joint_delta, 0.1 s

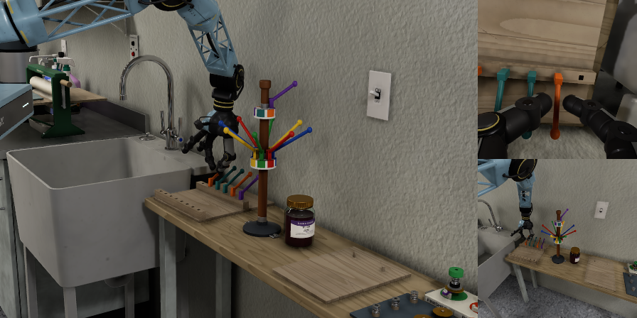R joints -10 68 43 83 -46 50 -61, 651 472 96, -10 7 -99, -59 80 12, 12, tips 0 -19 175, 30 124 157, 0 17 178, -30 125 157. Torso joints 607. Camera 579 -1423 612, 7 96 -25, 100 -7 1

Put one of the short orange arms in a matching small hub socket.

R498504496498499496504501t500500499i500500501m500500499r500500501
